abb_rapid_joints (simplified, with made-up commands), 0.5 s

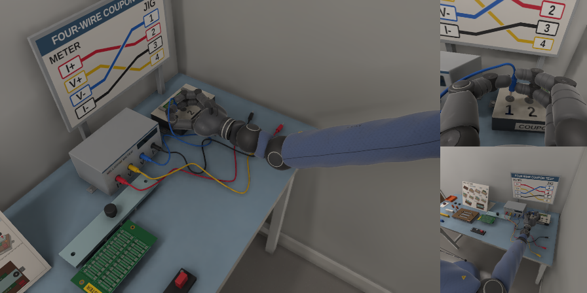R joints 45 64 -83 87 35 0 159, 938 -483 87, 95 30 -1, 30 -95 7, 5, tips 0 -15 158, 15 11 159, -15 13 160. Torso joints 735. Base. Camera 230 -89 759, 53 -43 -73, -63 -78 0
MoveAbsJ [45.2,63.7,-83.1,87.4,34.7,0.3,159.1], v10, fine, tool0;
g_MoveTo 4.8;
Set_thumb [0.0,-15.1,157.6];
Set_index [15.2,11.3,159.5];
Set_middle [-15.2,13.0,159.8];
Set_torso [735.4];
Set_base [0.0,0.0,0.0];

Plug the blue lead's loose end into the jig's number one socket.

MoveAbsJ [44.6,62.6,-82.9,85.7,34.7,1.1,159.4], v30, fine, tool0;
g_MoveTo 0.0;
Set_thumb [0.0,-11.1,155.5];
Set_index [15.2,7.9,157.9];
Set_middle [-15.2,8.3,157.7];
Set_base [0.0,-0.1,0.0];
